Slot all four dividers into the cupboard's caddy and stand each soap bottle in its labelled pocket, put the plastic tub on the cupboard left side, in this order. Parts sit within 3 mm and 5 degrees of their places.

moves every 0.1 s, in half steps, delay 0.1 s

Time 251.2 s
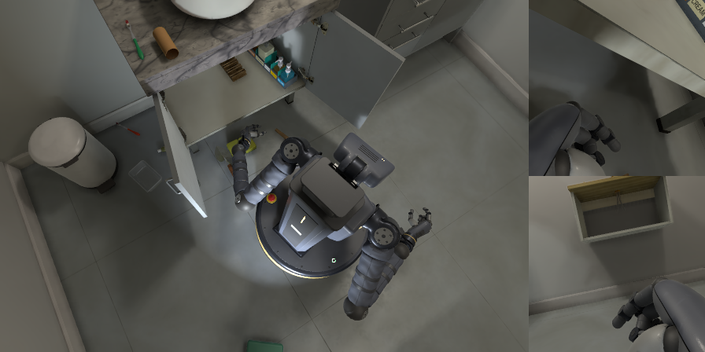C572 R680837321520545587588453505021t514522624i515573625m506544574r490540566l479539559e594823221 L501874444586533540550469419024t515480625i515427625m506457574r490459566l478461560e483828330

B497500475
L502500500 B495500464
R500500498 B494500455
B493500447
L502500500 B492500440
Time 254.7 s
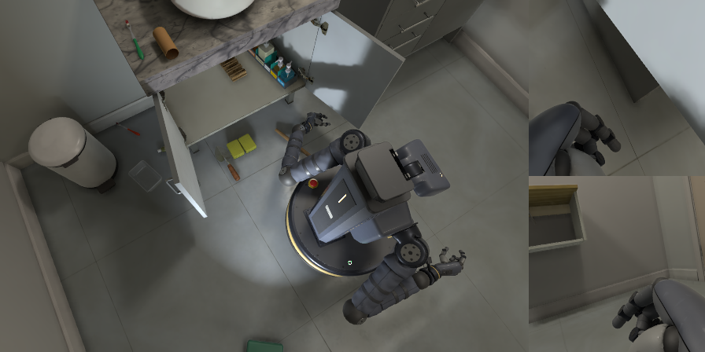C572 R719836286547545576585453476021t514522624i515573625m506544574r490540566l479539559e606823220 L590874460594533510521469407024t515480625i515427625m506457574r490459566l478461560e536828358

B559505574
B557504571
B554504565
B549503560
B543503554
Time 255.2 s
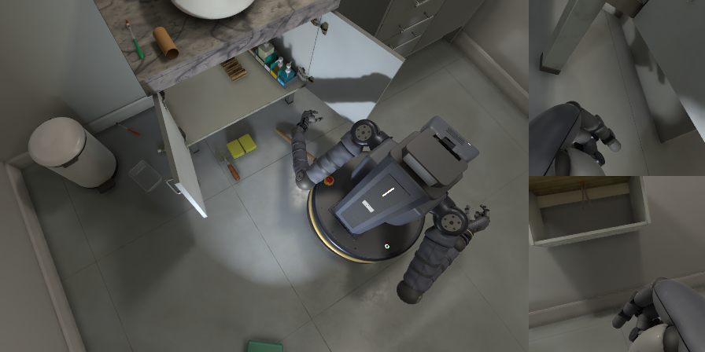C572 R750837334525545586588453499021t514522624i515573625m506544574r490540566l479539559e658823240 L580874468588533534544469416024t515480625i515427625m506457574r490459566l478461560e555828355

L502500500 B537503546
B530502538
R500500498 B523502526
L500500502 B515501516
R500500498 L502500502 B508501507
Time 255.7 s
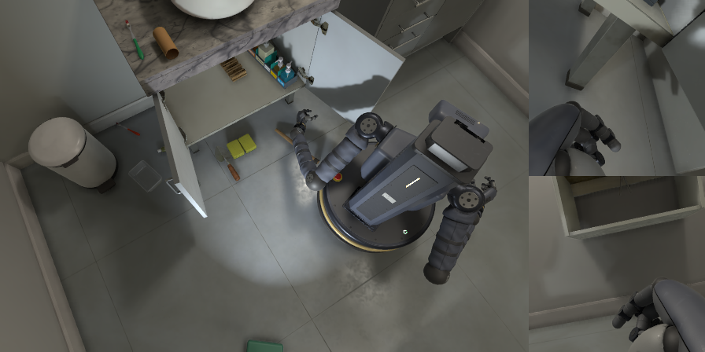C572 R760837360513545588588453511021t514522624i515573625m506544574r490540566l479539559e680823254 L573874470583533545555469423024t515480625i515427625m506457574r490459566l478461560e563828354

B502501506
B499501517
B499501533
L498500498 B500501548
R500500502 B500501558
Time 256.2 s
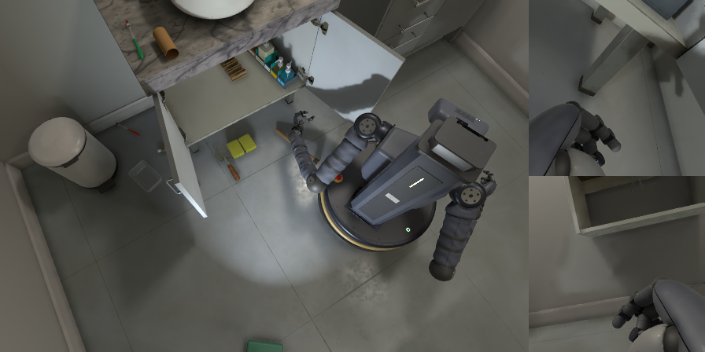C572 R760837368508545589587453516021t514522624i515573625m506544574r490540566l479539559e686823257 L567874466580533551560469426024t515480625i515427625m506457574r490459566l478461560e564828352

L498500500 B500501565
L498500500 B500501570
B500501572
B499501571
B499501567
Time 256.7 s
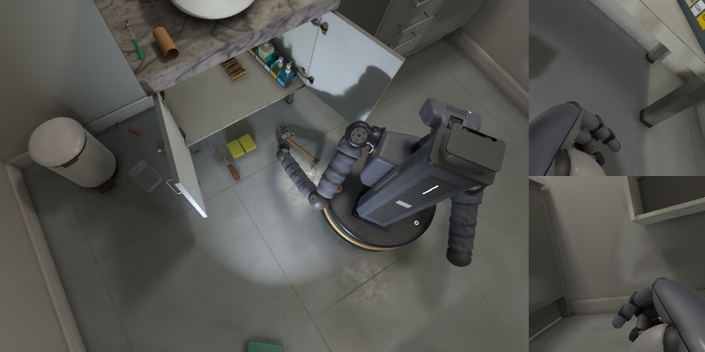C572 R749837401483545587579453540021t514522624i515573625m506544574r490540566l479539559e711823275 L536874440562533571578469446024t515480625i515427625m506457574r490459566l478461560e567828328

B499501560
B499501549
B499501536
L502500502 B499501523
R500500498
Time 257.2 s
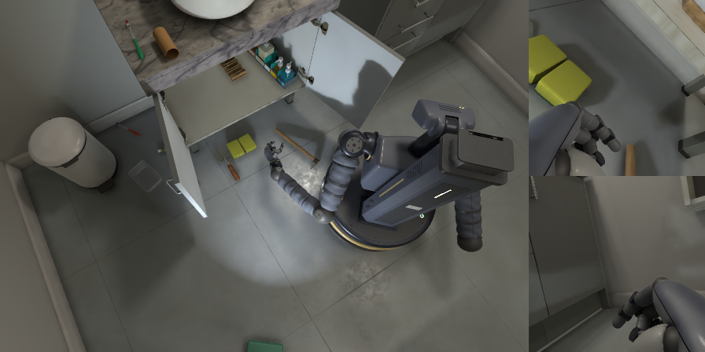C572 R739837417468545583571453552021t514522624i515573625m506544574r490540566l479539559e722823286 L522874421550533580586469460024t515480625i515427625m506457574r490459566l478461560e570828317

L502500502
hold
hold
hold
L498500498 B500500500
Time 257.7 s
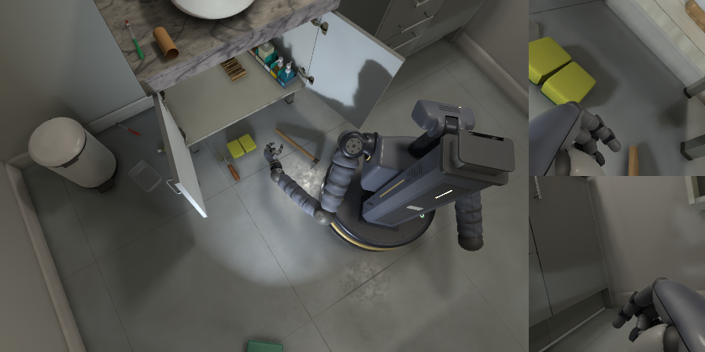C572 R739837417468545583571453553021t514522624i515573625m506544574r490540566l479539559e722823287 L522874421549533581586469460024t515480625i515427625m506457574r490459566l478461560e571828315

L487496489498492500500
L474494476498484500500
L457490462498476502500
L444488451496468504500
L433486443497464508500
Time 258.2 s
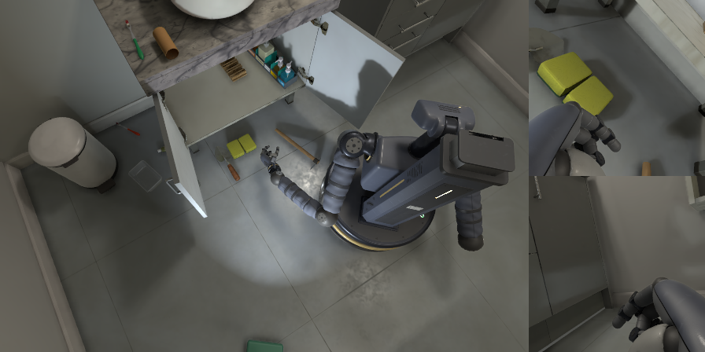C572 R739837417468545583571453553021t514522624i515573625m506544574r490540566l479539559e722823287 L514873415537535586591469473024t515480625i515427625m506457574r490459566l478461560e573826313

L427486440499464510500
L423490438501464510500
L421492440501464512500
L417496445501464514500
L415500447501464514500
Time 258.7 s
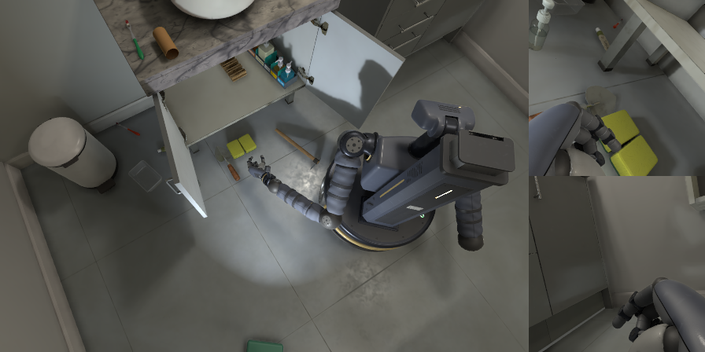C572 R739837417468545583571453553021t514522624i515573625m506544574r490540566l479539559e722823287 L492870398503537593597478506024t515480625i515427625m506457574r490459566l478461560e576823310

L412506453501464516500
L410512457501466516500
L411520463501466514500
L411526465499464514500
L412524461497462512500
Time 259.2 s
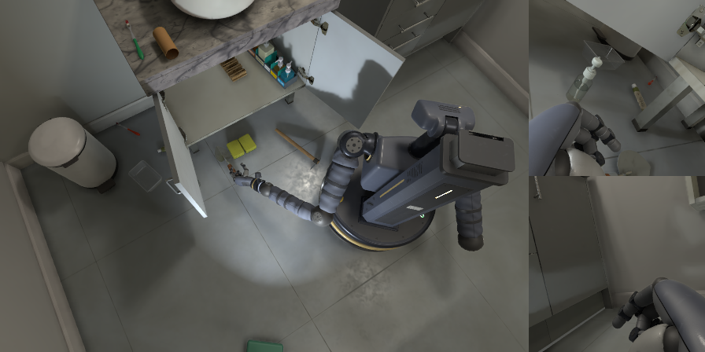C572 R739837417468545583571453553021t514522624i515573625m506544574r490540566l479539559e722823287 L467873387468534588593491537024t515480625i515427625m506457574r490459566l478461560e567823313

L418518459499462510500
L428508452499462506500
L435502447496462504500
L443494443496462502500
L451490444496462500500e483508517
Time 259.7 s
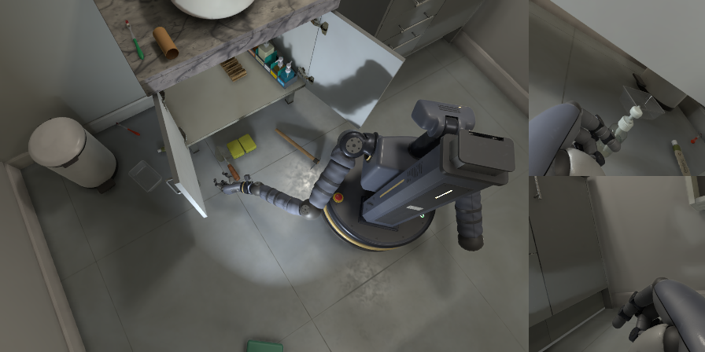C572 R739837417468545583571453553021t514522624i515573625m506544574r490540566l479539559e722823287 L444875371434532568572499569024t515480625i515427625m506457574r490459566l478461560e553824321

L454490450496462500500
L453492462498466498500e476512530
L454494480500476498500e477516534
L459498493500486498500e477514532
L476500498
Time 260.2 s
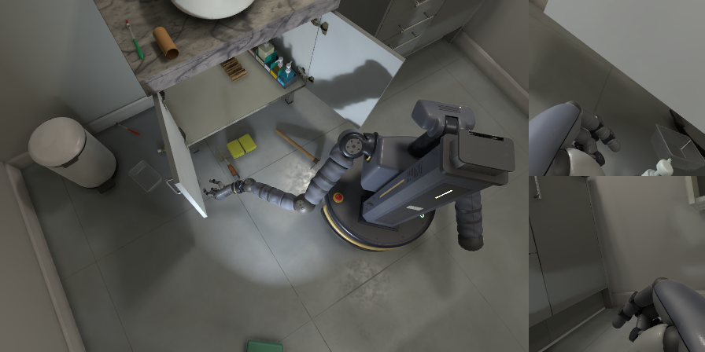C572 R739837417468545583571453553021t514522624i515573625m506544574r490540566l479539559e722823287 L431873362420534549552500585024t515480625i515426625m506457574r490459566l478461560e548828328

hold
hold
hold
L483502513500498500500
L464506527500496500500
L455510534500494500500
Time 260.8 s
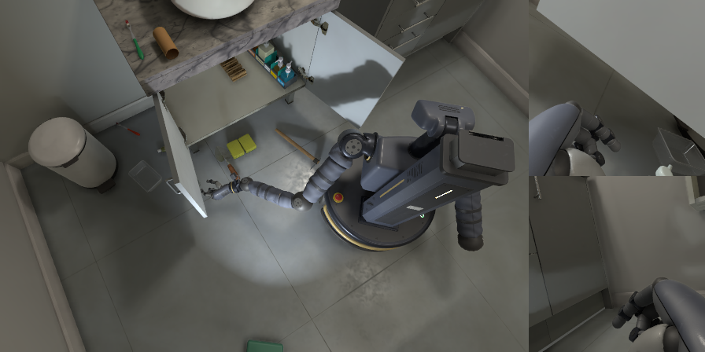C572 R739837417468545583571453553021t514522624i515573625m506544574r490540566l479539559e722823287 L428873362419534548551500586024t515480625i515426625m506457574r490459566l478460560e546828330

L453510534
L454508530
L460506523500498500500
L465506519
L469504519
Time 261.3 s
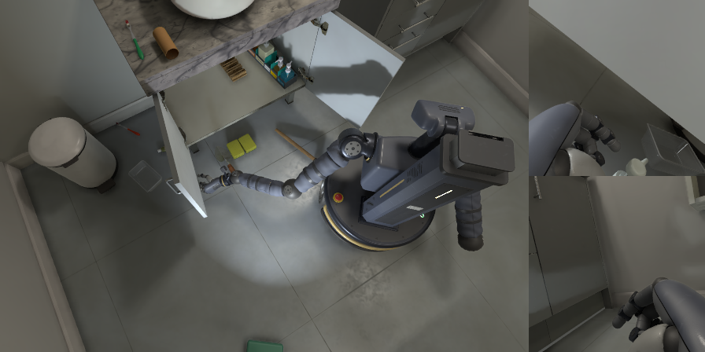C572 R739837417468545583571453553021t514522624i515573625m506544574r490540566l479539559e722823287 L416876371418534545548500588024t515480625i515426625m506457574r490459566l478460560e535829346

L481502510
hold
L500500500
Lt500494500i500503500
Lt500493500i500504500
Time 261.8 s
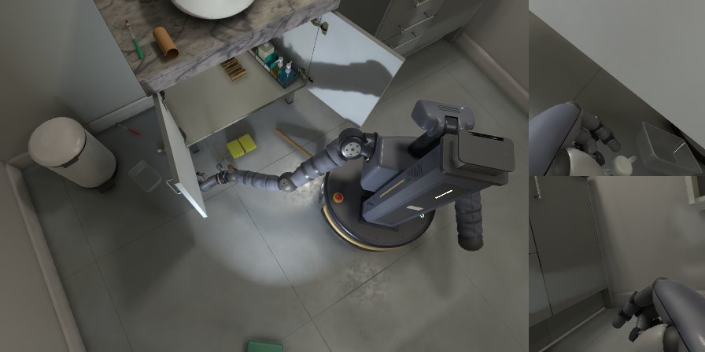C572 R739837417468545583571453553021t514522624i515573625m506544574r490540566l479539559e722823287 L412876373417534545548500588023t515480625i515427625m506457574r490459566l478461560e532829353

Lt500494500
Lt500495500i500504500
Lt500495500i500504500
Lt500495500i500504500
Lt500495500i500504500
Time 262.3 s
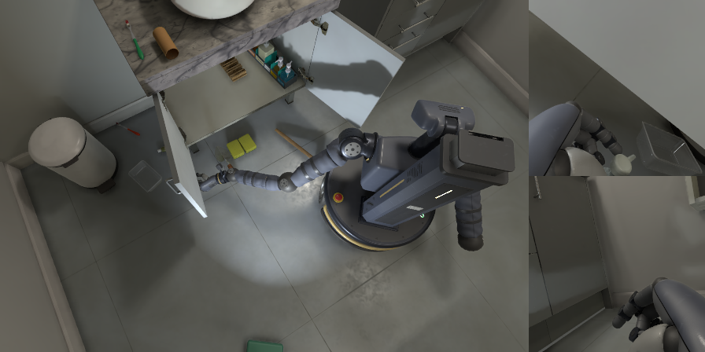C572 R739837417468545583571453553021t514522624i515573625m506544574r490540566l479539559e722823287 L412876373417534545548500588011t515470625i515432625m506457574r490459566l478461560e532829352

Lt500495500i500504500
Lt500497499i500503500
Lt500493497i501507498m500500498r500500498l501500498
Lt501489496i502511497m500500497r500500497
Lm500500497r500500497l501500497
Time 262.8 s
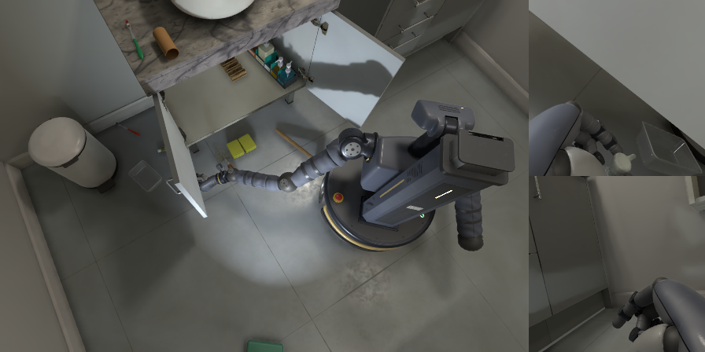C572 R739837417468545583571453553021t514522624i515573625m506544574r490540566l479539559e722823287 L412876373417534545548500588007t515468624i515434625m506457573r490459565l479460559e532829352

Lt501489497i501511497m500500497r500500497
Lt501489497i501512497m500500497r500500497l500500498
Lm500500497r500500497l500500498
Lt502488497m500500497r500500497l500500498
Lm500500497r500500497l500499498
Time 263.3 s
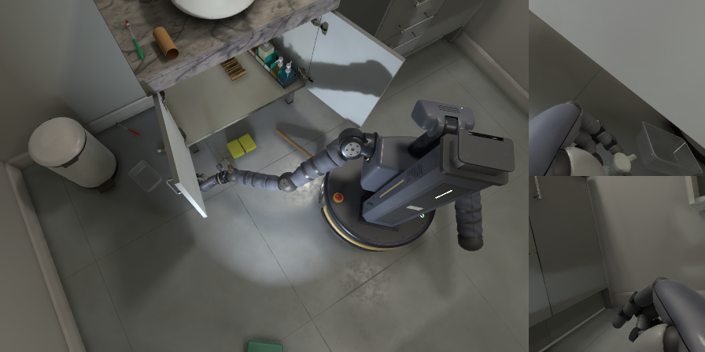C572 R739837417468545583571453553021t514522624i515573625m506544574r490540566l479539559e722823287 L412876373417534545548500588007t515467624i515435625m506456568r490460561l479460555e532829353

Li502512496m500500497l500499498
Lt502488496m500500497r500499498l500499498
hold
L498500500m500499498r500499498l500499498
hold
